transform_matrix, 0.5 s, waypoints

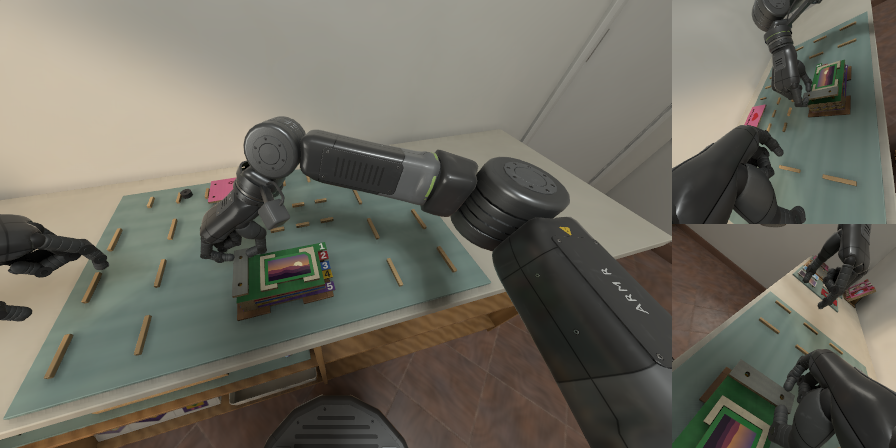R 414 175 71, -3 0 -100, -26 96 0, 10, tips 18 29 106, 18 64 108, 6 45 63, -10 43 55, -22 42 51. L 320 360 146, 0 0 -100, -82 58 0, 46, tips 14 -5 123, 15 -89 123, 7 -44 74, -10 -40 66, -21 -39 59. Base. Head 0 36. Camera 189 3 420, 66 0 -75, 0 -100 0
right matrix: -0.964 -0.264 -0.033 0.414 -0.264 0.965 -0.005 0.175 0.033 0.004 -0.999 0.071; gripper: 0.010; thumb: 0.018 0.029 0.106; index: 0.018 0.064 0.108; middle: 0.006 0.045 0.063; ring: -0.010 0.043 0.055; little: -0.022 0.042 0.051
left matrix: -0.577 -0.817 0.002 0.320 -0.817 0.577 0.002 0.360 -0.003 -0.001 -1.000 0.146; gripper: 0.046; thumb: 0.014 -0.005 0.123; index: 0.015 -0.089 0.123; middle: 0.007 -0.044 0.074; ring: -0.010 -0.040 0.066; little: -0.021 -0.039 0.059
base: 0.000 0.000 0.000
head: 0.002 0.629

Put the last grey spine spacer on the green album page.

right matrix: -0.964 -0.264 -0.033 0.414 -0.264 0.965 -0.005 0.175 0.033 0.004 -0.999 0.064; gripper: 0.000; thumb: 0.018 0.033 0.104; index: 0.019 0.058 0.105; little: -0.021 0.042 0.051
left matrix: -0.577 -0.817 0.002 0.321 -0.817 0.577 0.002 0.360 -0.003 -0.001 -1.000 0.146; gripper: 0.047; thumb: 0.013 -0.005 0.123
